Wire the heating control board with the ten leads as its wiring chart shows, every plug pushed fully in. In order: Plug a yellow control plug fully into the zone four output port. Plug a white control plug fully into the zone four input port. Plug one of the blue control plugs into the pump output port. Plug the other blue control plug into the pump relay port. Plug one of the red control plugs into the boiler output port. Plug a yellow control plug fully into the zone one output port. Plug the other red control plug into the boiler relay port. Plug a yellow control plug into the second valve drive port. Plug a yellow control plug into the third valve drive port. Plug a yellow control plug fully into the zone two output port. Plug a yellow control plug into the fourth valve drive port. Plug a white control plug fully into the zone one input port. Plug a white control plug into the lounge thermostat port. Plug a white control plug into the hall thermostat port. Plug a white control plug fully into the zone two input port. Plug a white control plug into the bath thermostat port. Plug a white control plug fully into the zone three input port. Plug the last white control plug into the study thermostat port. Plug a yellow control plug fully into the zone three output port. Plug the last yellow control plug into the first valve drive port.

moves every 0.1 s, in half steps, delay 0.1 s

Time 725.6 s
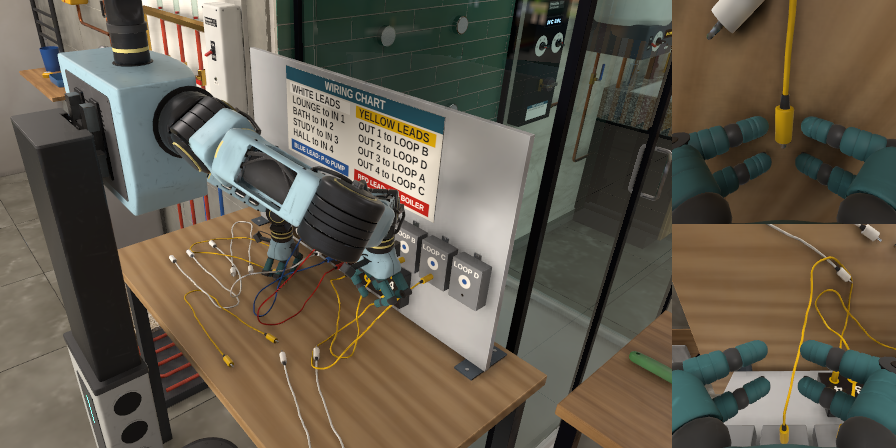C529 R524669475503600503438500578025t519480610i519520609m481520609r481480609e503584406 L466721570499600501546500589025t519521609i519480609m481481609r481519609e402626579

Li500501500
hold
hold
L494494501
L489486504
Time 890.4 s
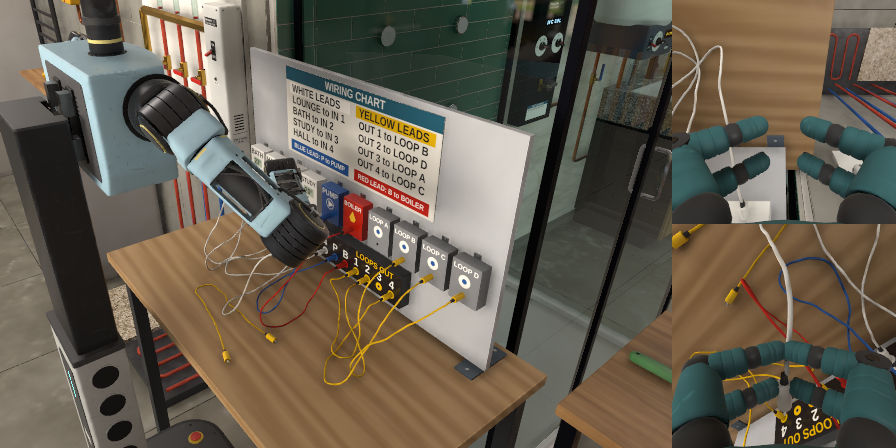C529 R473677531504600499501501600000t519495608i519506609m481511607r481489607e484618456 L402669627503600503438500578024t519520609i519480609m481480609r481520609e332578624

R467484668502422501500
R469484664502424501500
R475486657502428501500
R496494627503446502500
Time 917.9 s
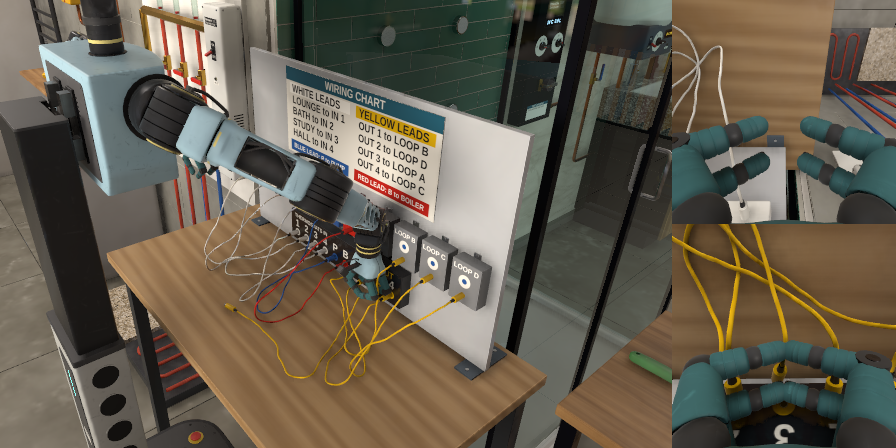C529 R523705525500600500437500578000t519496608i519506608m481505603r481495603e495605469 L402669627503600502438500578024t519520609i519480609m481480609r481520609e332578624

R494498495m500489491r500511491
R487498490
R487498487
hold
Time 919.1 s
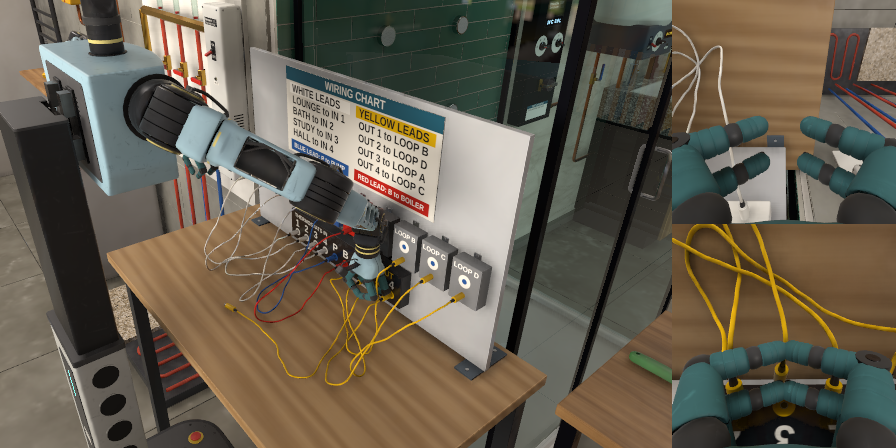C529 R522704525501600500437500578000t519496608i519506609m481505604r481495604e495604468 L402669627503600502438500578024t519520609i519480609m481480609r481520609e332578624

R475468483504500495500
R457460471504500495500e510464442
R423474452
R392494440500500500500
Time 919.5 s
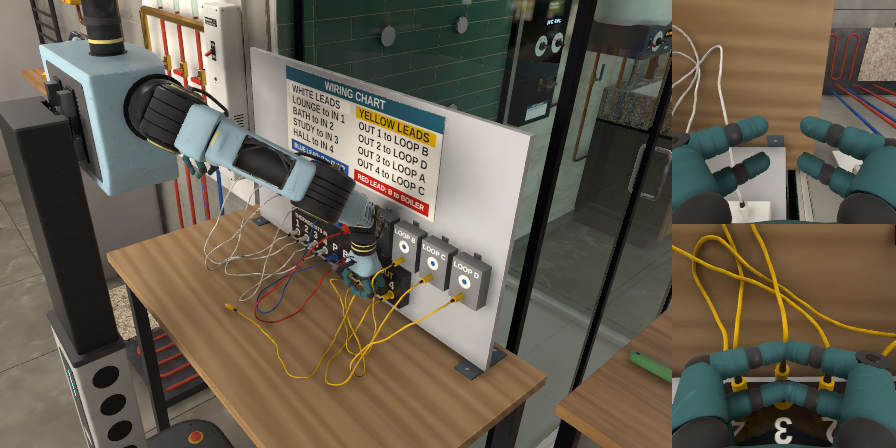C529 R519701523503600502437500578000t519496608i519506609m481505604r481495604e496602462 L402669627503600502438500578024t519520609i519480609m481480609r481520609e332578624

R368516431496500505500
R358526431497500508500
R364534433495500509500
R375540439495500509500
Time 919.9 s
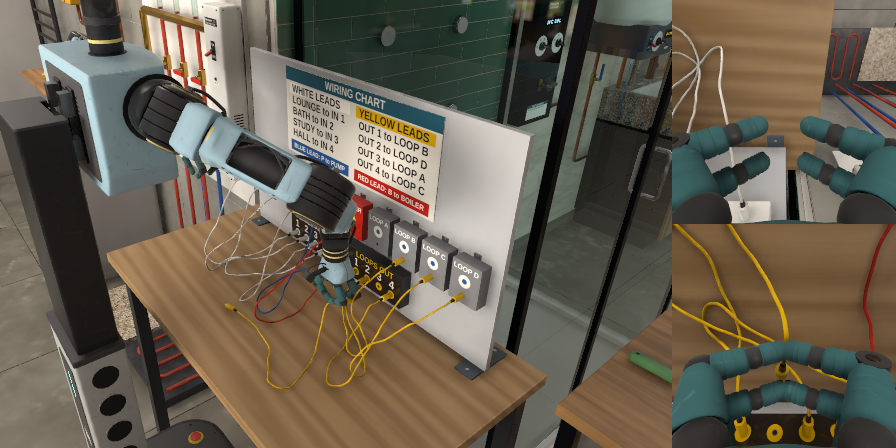C529 R501701513503600501437501578000t519496608i519506608m481505604r481495604e495600452 L402669627503600502438500578024t519520609i519480609m481480609r481520609e332578624

R406548451
R435554463
R460558473
R471558479
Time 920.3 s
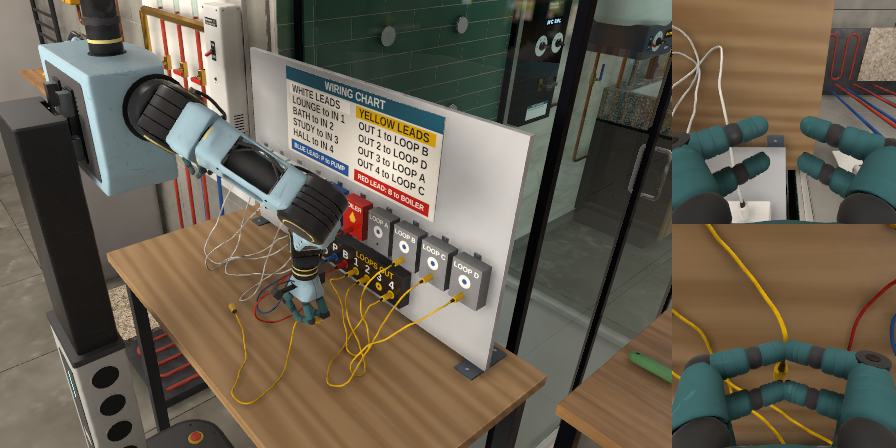C529 R484708505499600499438500578000t519496608i519506608m481505604r481495604e492603448 L402669627503600502438500578024t519520609i519480609m481480609r481520609e332578624

R478552483e492524517
R483544486
R489532489
R491522493
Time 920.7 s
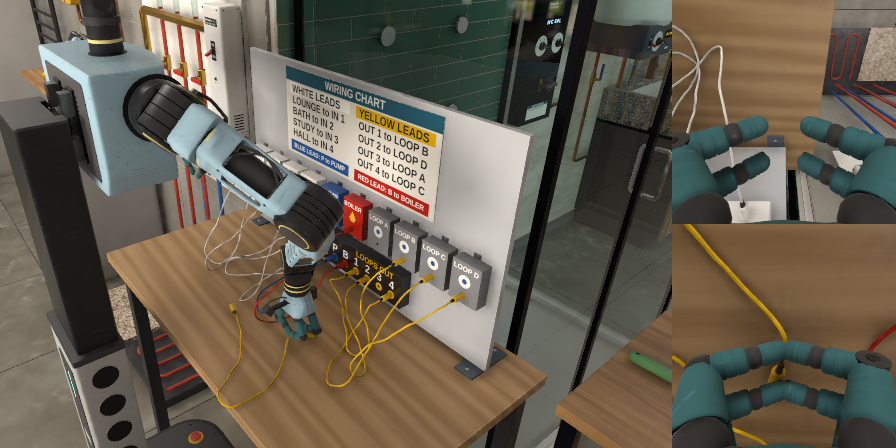C529 R480717502499600499438500578000t519496608i519506608m481505604r481495604e490607450 L402669627503600502438500578024t519520609i519480609m481480609r481520609e332578624

R495512493
hold
hold
hold
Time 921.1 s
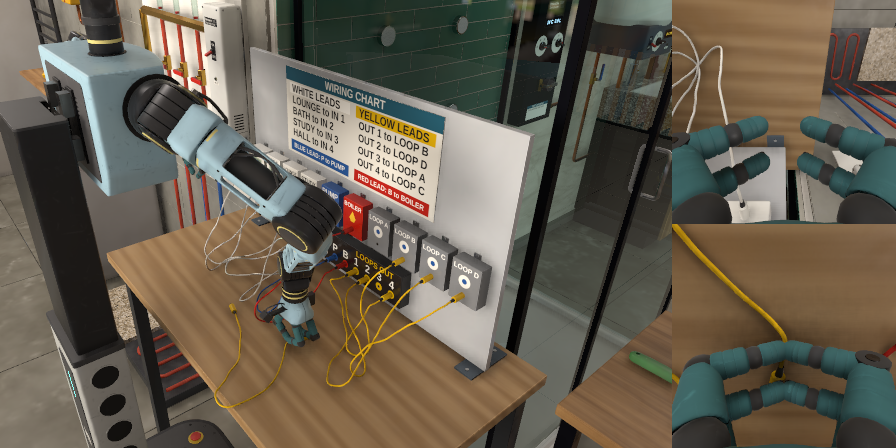C529 R479720501499600499437500578000t519496608i519506609m481505604r481495604e490609451 L402669627503600502438500578024t519520609i519480609m481480609r481520609e332578624

hold
Rt500512490i500482484m500490492r500509493
Rt500502496i500492492m500498498r500501499
Rt500490500i500507499m500510503r500490504
Rt500487500i500514500m500515504r500485505
Rt500487501m500513504r500486505
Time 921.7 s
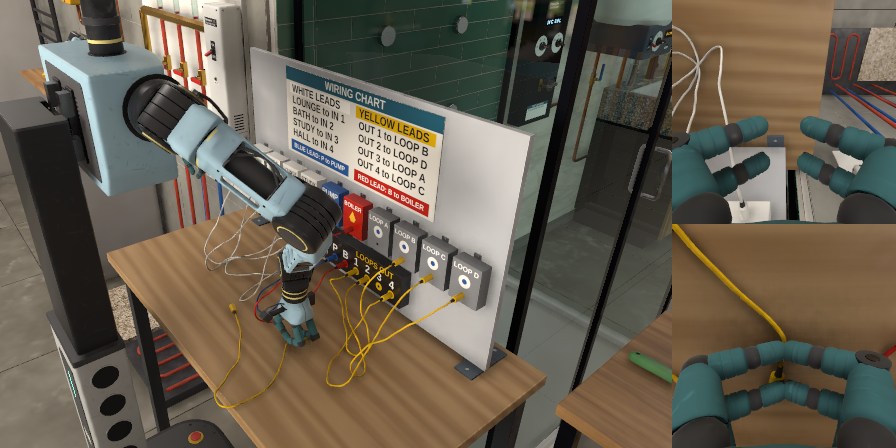C529 R479720501499600499437500578000t519493608i519506607m481507605r481494604e490609450 L402669627503600502438500578024t519520609i519480609m481480609r481520609e332578624

Rt500492501r500486506
Rr500487507
Rr500488507
Rr500488507
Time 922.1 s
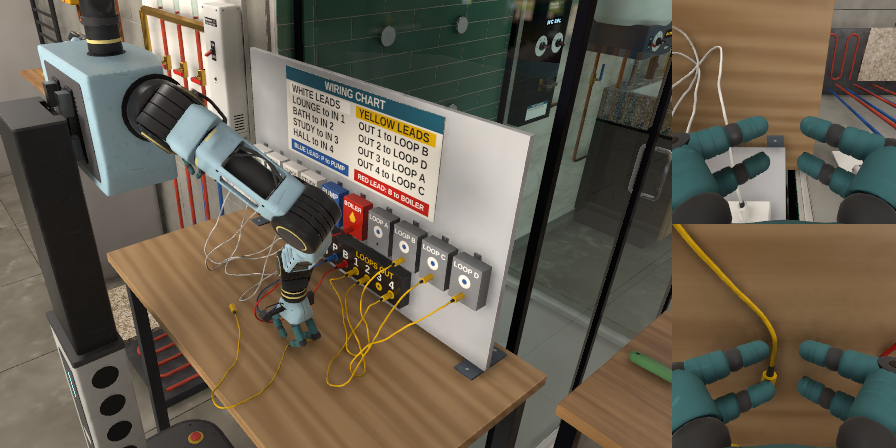C529 R479719501499600499437500578023t519481609i519520609m481519609r481484605e490609450 L402669627504600502438500578024t519520609i519480609m481480609r481520609e332578624

Rr500488508
R502502497r500489508
R502496497
R501482496r500489509
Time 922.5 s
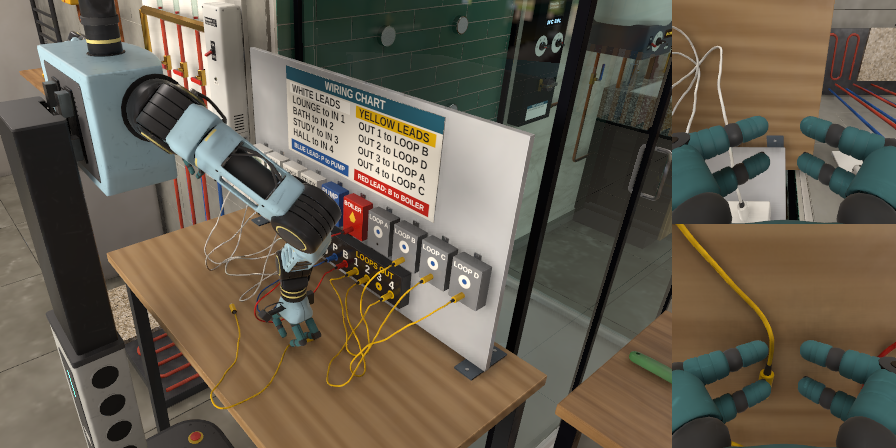C529 R479719501499600499437500578024t519480609i519520609m481520609r481481606e490608450 L402669627504600502438500578024t519520609i519480609m481480609r481520609e333578624

R501464496
R500454497r500494505
R500454497499500502500r500505498
R497466498r500509495
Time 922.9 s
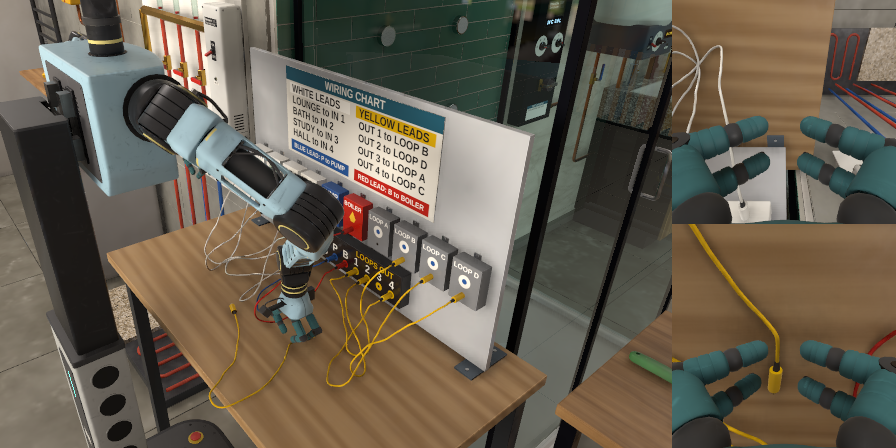C529 R479715501499600499437500578024t519480609i519520609m481520609r481471614e491606448 L402669627503600502438500578024t519520609i519480609m481480609r481520609e332578624

hold
R498490499
hold
hold
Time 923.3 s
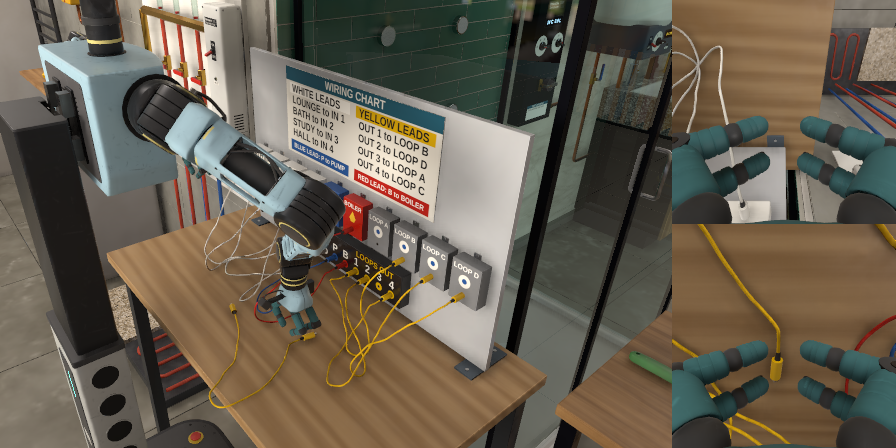C529 R479711501498600498437500578024t519480609i519520609m481520609r481479610e491604446 L402669627504600502438500578024t519520609i519480609m481480609r481520609e332578624

hold
R501508498500504500500
R505518497500510500500
R508534496500518500500
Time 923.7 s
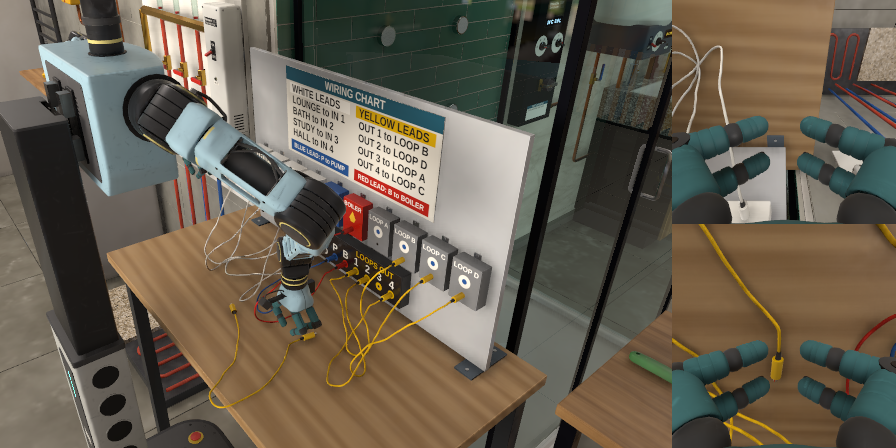C529 R479711501498600498438500579024t519480609i519520609m481520609r481479609e491604446 L402669627503600502438500578024t519520609i519480609m481480609r481520609e332578624

R511546496501524498500
R508552496501520498500
R505548497
R502536497
